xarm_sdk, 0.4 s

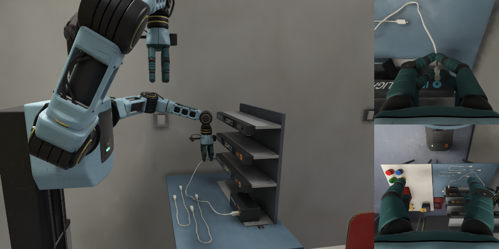R 282 -46 575, 0 0 -100, 0 100 0, 112, tips 19 -66 131, 19 66 131, -19 66 131, -19 -66 131. L 540 415 163, 5 0 -100, 4 100 0, 0, tips 19 4 131, 19 -7 132, -19 -10 131, -19 13 131. Base. Camera 264 -735 564, 14 97 -18, 99 -14 0
right.set_servo_cartesian([281.6, -46.1, 575.1, -179.9, -0.1, -180.0])
right.set_gripper_position(850)
right.move_thumb(18.6, -65.9, 131.1)
right.move_index(18.6, 65.7, 131.2)
right.move_middle(-18.6, 65.7, 131.2)
right.move_ring(-18.6, -65.7, 131.2)
left.set_servo_cartesian([540.4, 414.7, 163.1, 180.0, 2.8, 177.7])
left.set_gripper_position(0)
left.move_thumb(18.9, 3.9, 131.0)
left.move_index(18.6, -7.0, 132.2)
left.move_middle(-18.6, -9.7, 131.0)
left.move_ring(-18.6, 13.1, 130.9)
base.move(0.0, 0.0, 0.0)

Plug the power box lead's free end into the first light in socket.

right.set_servo_cartesian([281.5, -46.1, 575.1, -179.9, -0.1, -180.0])
left.set_servo_cartesian([547.3, 411.9, 163.9, 180.0, 2.8, 177.7])
left.set_gripper_position(1)
left.move_thumb(18.7, -17.7, 118.3)
left.move_index(18.6, 27.1, 108.9)
left.move_middle(-18.6, 21.5, 111.4)
left.move_ring(-18.6, -18.0, 112.2)
base.move(0.2, 0.0, 0.0)
